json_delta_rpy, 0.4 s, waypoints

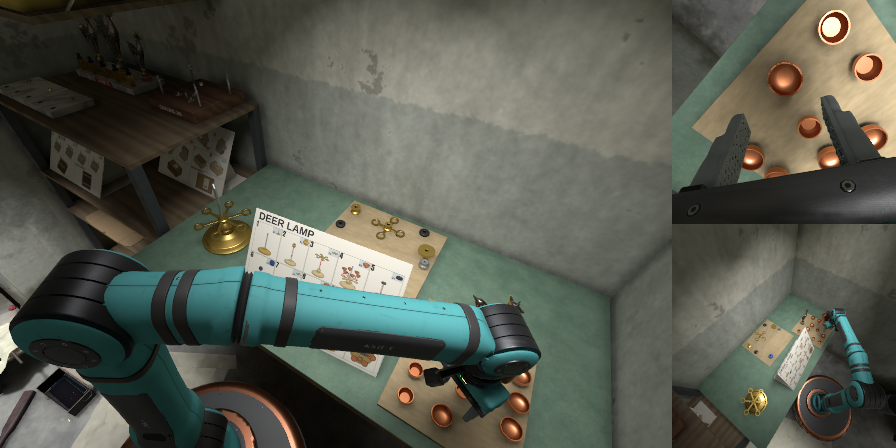R 211 -558 142, -1 1 -100, 77 64 0, 61. Camera -76 -372 805, 72 16 -67, 24 -97 2

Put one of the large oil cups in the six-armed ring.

{"arm": {"position": {"x": 0.4, "y": 1.7, "z": -106.3}, "rotation": {"roll": -0.7, "pitch": -0.5, "yaw": 0.0}}}
